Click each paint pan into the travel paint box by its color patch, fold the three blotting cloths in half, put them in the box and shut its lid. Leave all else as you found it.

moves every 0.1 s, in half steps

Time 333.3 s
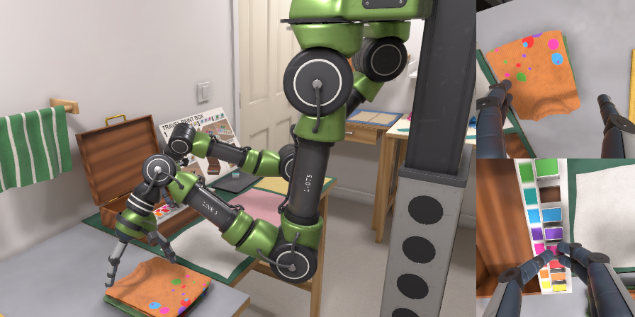C520 R440637523500600500583500444006t500488645i512511647m488511647e539602513 L440633429500600500420500440126t500575645i512426647m488426647e527620423

R503506500
R503506500
R503506500
R503506500
R501508501
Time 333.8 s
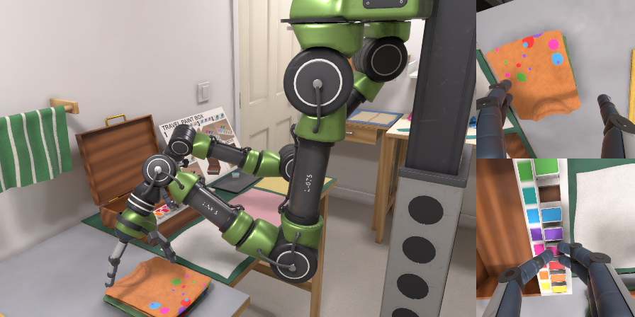C520 R440638523500600500583501444006t500488645i512511646m488511647e540602513 L440633429500600500420500440126t500575645i512426647m488426647e527620423

R501510501
R503514503t500500501
R504516502m500499500
R504518502i500500501
R504520502t500499501
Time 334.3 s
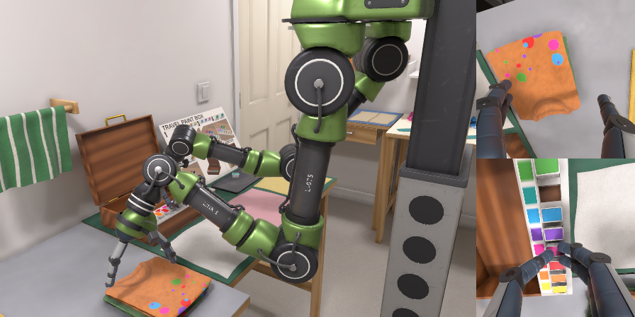C520 R440638523499600500583501444006t500489645i512511646m488512646e540602513 L440633429500600500420500440126t500575645i512426647m488426647e527620423

R504522502
R504524502
R503526500t500498501i500499501m500498500
R501500501
hold
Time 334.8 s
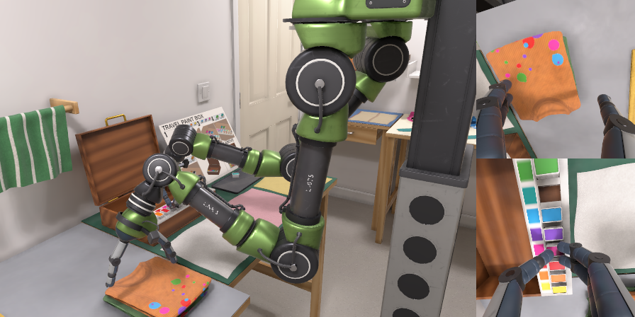C520 R440638523499600500583501444006t500489645i512511647m488511647e539602513 L440633429500600500420500440126t500575645i512426647m488426647e527620423

hold
Rm500500501
Rt500498500m500501500
Ri500498499
R506496500t500492500i500505500m500507500
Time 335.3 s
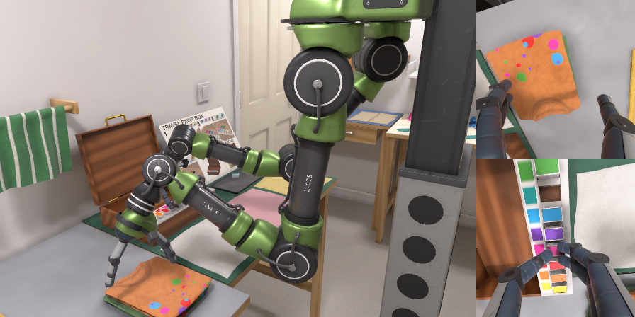C520 R440638523500600500583500444007t500487646i512511647m488511647e539602513 L440633429500600500420500440126t500575645i512426647m488426647e527620423

R504486502t500483500i500516499m500515500
R512478519t500481499i500518499m500515500
R529478555t500490500i500512500
R545486584500508500500t500498500i500505500
R547492592500522500500t500502500
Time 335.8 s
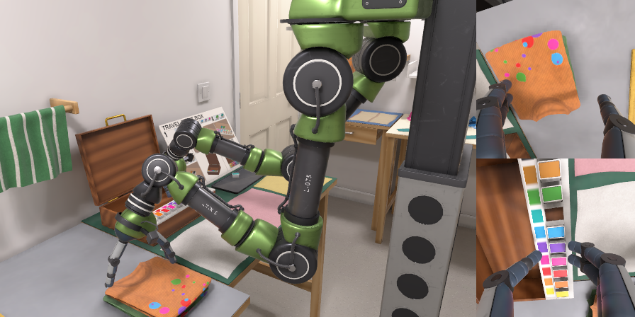C520 R445635531500600500582500443039t500471646i512527647m488526647e542603516 L440633429500600500420500440126t500575645i512426647m488426647e527620423

R542496584500536500500
R538498574500544500500
R536498568500548500500
R536498568500550500500
R536498568501550499500
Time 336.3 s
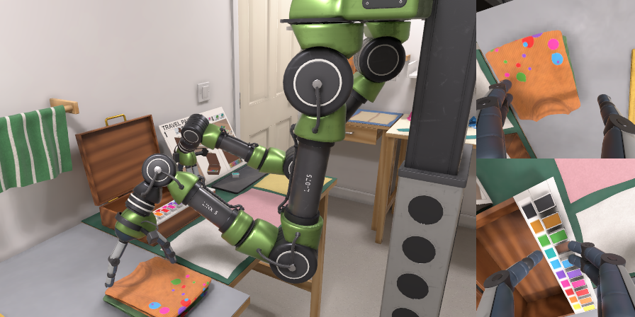C520 R452635547499600500560500420038t500472645i512527647m488527647e545605520 L440633429500600500420500440126t500575645i512426647m488426647e527620423

R534498569501550499500
R536498568501550499500
R536500568500550500500
R536500568500550500500
R536500568500548500500
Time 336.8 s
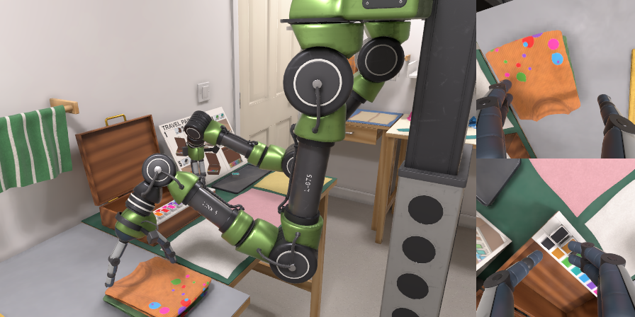C520 R459635561500600500528500404038t500472645i512527647m488527647e545605525 L440633430500600500420500440126t500575645i512426647m488426647e527620423

R534498569500548500500
R536498568500550500500
R534498569501550499500
R536498568501550499500
R536498568500550500500
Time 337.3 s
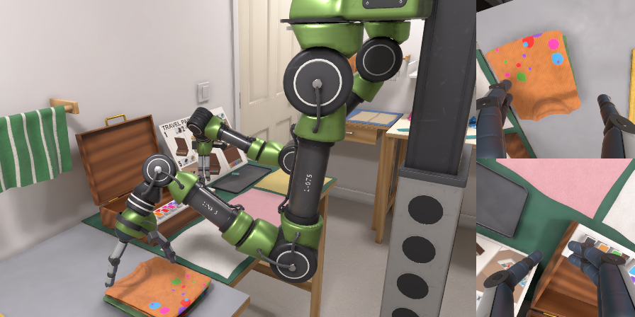C520 R466635575500600500493500400038t500472645i512527647m488527647e544603530 L440633430500600500420500440126t500575645i512426647m488426647e527620423

R536502568500550500500
R536504568500548500500
R534506569500548500500
R536508568500548500500
R534510566500550500500
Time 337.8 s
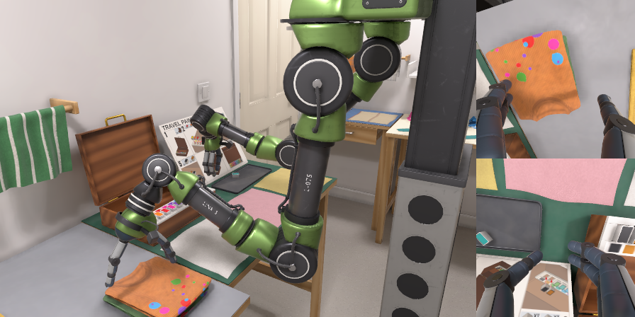C520 R472636587500600500463499407038t500472645i512527647m488527647e543600537 L440633430500600500420500440126t500575645i512426647m488426647e527620423

R534512566501550499500
R536514568501550499500
R536516568500550500500
R536516568500550500500
R536516568500550500500
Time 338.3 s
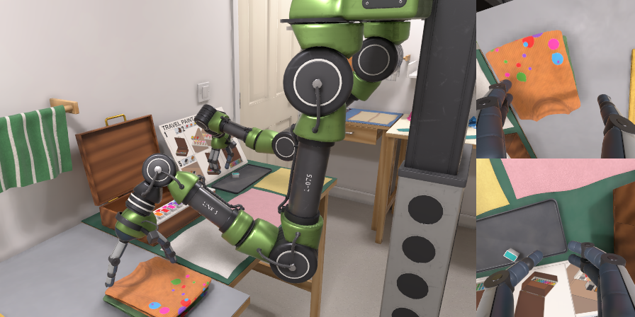C520 R479639601500600500432500427038t500472645i512527647m488527647e541596545 L440633430500600500420500440126t500575645i512426647m488426647e527620423

R534516566500548500500
R534516566500548500500
R536516568500550500500
R536514568501550501500
R536514568501550501500
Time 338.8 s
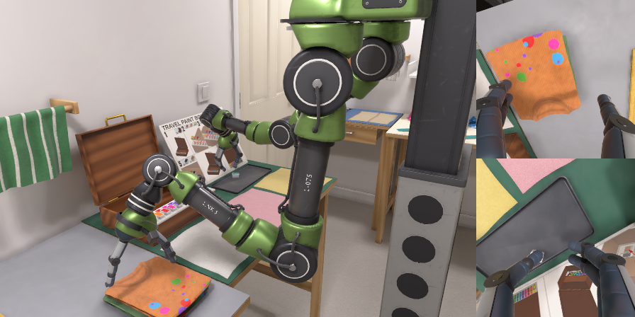C520 R486643617500600500409499458038t500472645i512527647m488527647e539589555 L440633430500600500420500440126t500575645i512426647m488426647e527620423

R536510568500550500500
R534508566500550500500
R530510556500542500500
R520518536
R511522515500512500500
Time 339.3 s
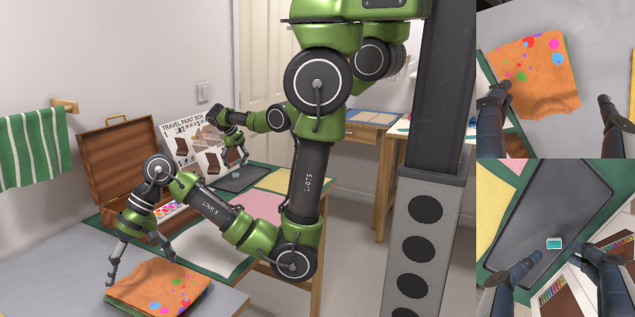C520 R492646629500600500401500485038t500472645i512527647m488527647e538578567 L440633430500600500420500440126t500575645i512426647m488426647e527620423

hold
R501506499
hold
hold
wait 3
R504498496
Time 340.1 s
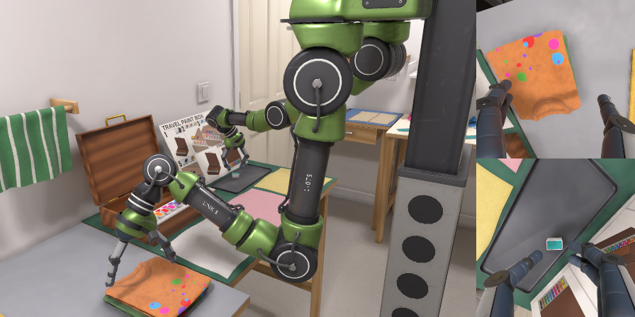C520 R492648629500600500401500486038t500472645i512527647m488527647e537576568 L440633430500600500420500440126t500575645i512426647m488426647e527620423

R503498494
hold
hold
hold
L501500499
R503504497e499504501 L501508499e497508500
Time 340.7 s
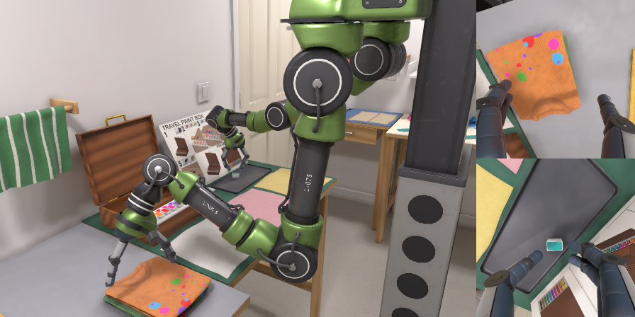C520 R492648628500600500401500486038t500472645i512527647m488527647e537577568 L440633430500600500420500440126t500575645i512426647m488426647e527620423

R503516497e499516501 L501520499e497518500
R503526497e499524501 L501528499e497528500
R501524499e497522503 L501524499e497526500
Re497510503 Le496516501
hold
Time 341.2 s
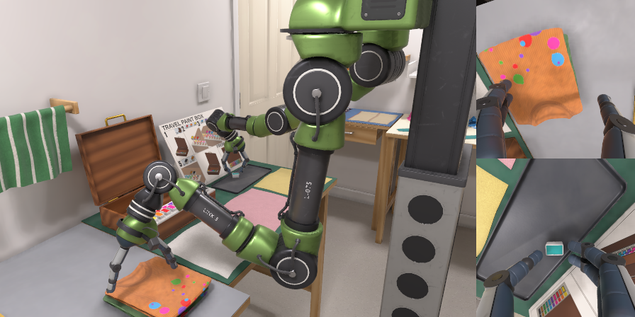C520 R492652628500600500401500486038t500472645i512527647m488527647e537581568 L440637430500600500420500440126t500575645i512426647m488426647e527624423

hold
hold
R503498497
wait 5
R504502499500502500500
R504506499
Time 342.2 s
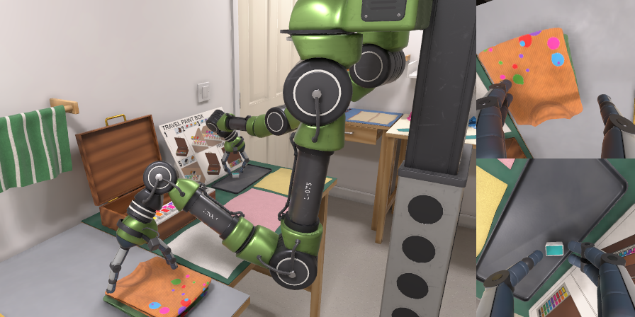C520 R492652628500600500401500486038t500472645i512527647m488527647e537581568 L440637430500600500420500440126t500575645i512426647m488426647e527624423

R506508500501504499500
R504510499
R504508499
R503508497
R503506497
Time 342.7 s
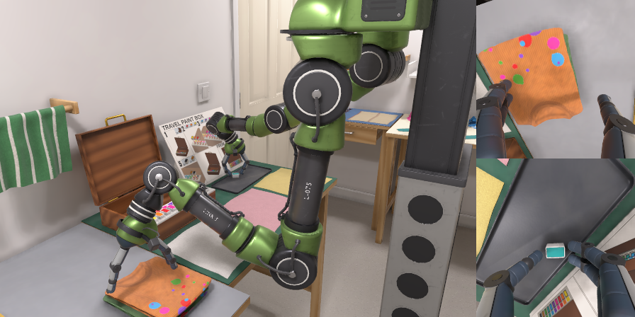C520 R492655629500600500401500488038t500472645i512527647m488527647e536580568 L440637430500600500420500440126t500575645i512426647m488426647e527624423

R503506497
hold
hold
hold
Rm500501500
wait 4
Rt500502500i500498500m500499500
Rt500505500i500495500m500496500
hold
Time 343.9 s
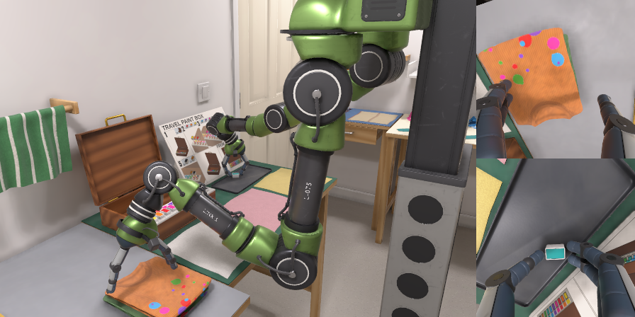C520 R492656629500600500401500488033t500474645i512525647m488525646e536579569 L440637430500600500420500440126t500575645i512426647m488426647e527624423

Rt500505500i500495500m500496500
R504498499t500505500i500495500m500496500
R504498499t500505500i500495500m500496500
Rt500499500i500500499m500496500
Rt500503499i500497499m500499500
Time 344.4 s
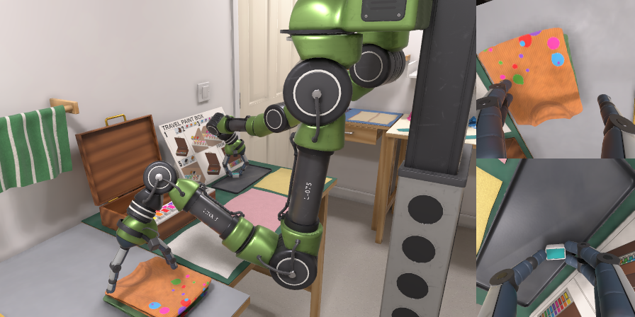C520 R493656629500600500401500488028t500477646i512522647m488521647e536579569 L440637430500600500420500440126t500575645i512426647m488426647e527624423

Rt500509496i500492497m500495498
Rt500516494i500488497m500491497
Rt500517494i500487496m500489496
hold
Rt500515495i500486496m500488496
Rt500514495
hold
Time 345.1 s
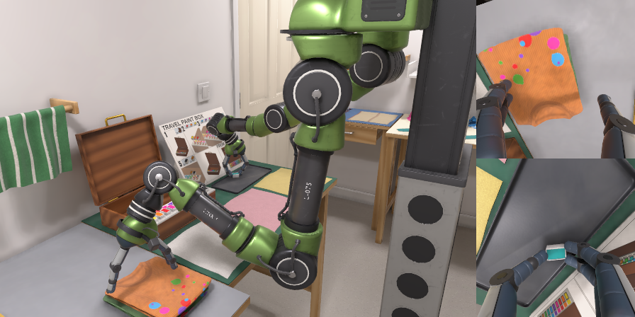C520 R493656629500600500401500488024t500480644i512521647m488521646e536579569 L440637430500600500420500440126t500575645i512426647m488426647e527624423

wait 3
R503492497
R503484497
R503476497
R502472493500498500500
R494470479500486500500
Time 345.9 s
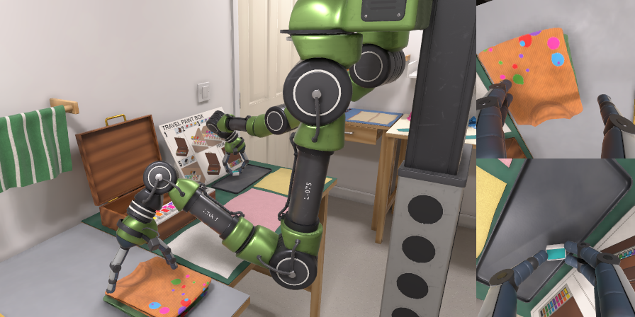C520 R493653629500600500401500488024t500480644i512521647m488521646e537581568 L440637430500600500420500440126t500575645i512426647m488426647e527624423

R486468461500470500500
R479466448500458500500
R478466441500454500500
R477468440500452500500
R477468440500452500500
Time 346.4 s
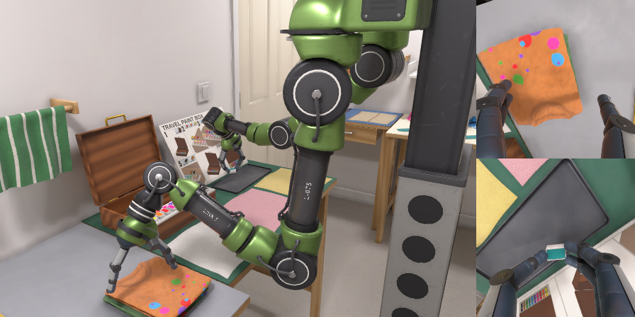C520 R488646619500600501407500463024t500480644i512521647m488521646e540592558 L440637430500600500420500440126t500575645i512426647m488426647e527624423

R477470440500452500500
R477470442500452500500
R475472441500452500500
R475472441500452500500
R475474441500452500500
